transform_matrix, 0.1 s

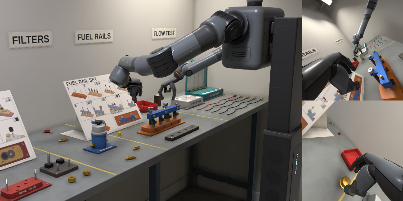R 672 -284 89, 0 0 -100, 96 30 0, 50, tips 17 13 124, 27 80 125, 6 80 124, -13 40 67. L 551 161 183, 16 -43 -89, -30 84 -46, 33, tips 17 -22 123, 26 -71 125, 6 -71 125, -13 -40 67. Base. Camera -552 1517 544, 59 -78 -21, -80 -60 0
right matrix: -0.296 0.955 -0.001 0.672 0.955 0.296 0.003 -0.284 0.004 0.000 -1.000 0.089; gripper: 0.050; thumb: 0.017 0.013 0.124; index: 0.027 0.080 0.125; middle: 0.006 0.080 0.124; ring: -0.013 0.040 0.067
left matrix: -0.941 -0.300 0.159 0.551 -0.339 0.837 -0.429 0.161 -0.004 -0.457 -0.889 0.183; gripper: 0.033; thumb: 0.017 -0.022 0.123; index: 0.026 -0.071 0.125; middle: 0.006 -0.071 0.125; ring: -0.013 -0.040 0.067
base: 0.000 0.000 0.000

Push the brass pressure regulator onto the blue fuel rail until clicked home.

right matrix: -0.271 0.963 0.004 0.674 0.963 0.271 -0.004 -0.286 -0.004 0.003 -1.000 0.075; gripper: 0.051
left matrix: -0.941 -0.299 0.158 0.550 -0.338 0.837 -0.429 0.161 -0.004 -0.458 -0.889 0.183; gripper: 0.034; thumb: 0.017 -0.021 0.124; middle: 0.006 -0.072 0.124; ring: -0.013 -0.040 0.066
